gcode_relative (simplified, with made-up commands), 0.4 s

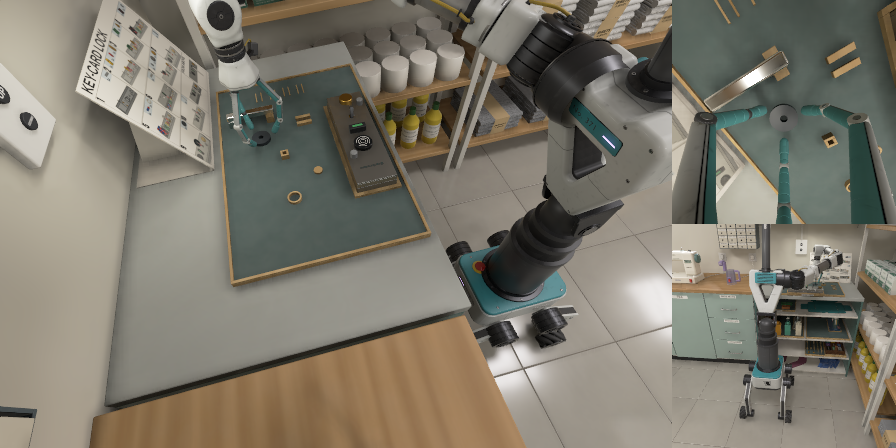R 682 -366 897, 0 0 -100, -50 87 0, 60, tips 0 -37 200, 31 18 199, -31 18 199. Base. Camera 609 313 1466, -7 -53 -84, -97 24 -7

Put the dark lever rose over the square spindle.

G91 G1 X0.6 Y-0.1 Z-9.1 A0.0 B0.0 C0.0 S60.1
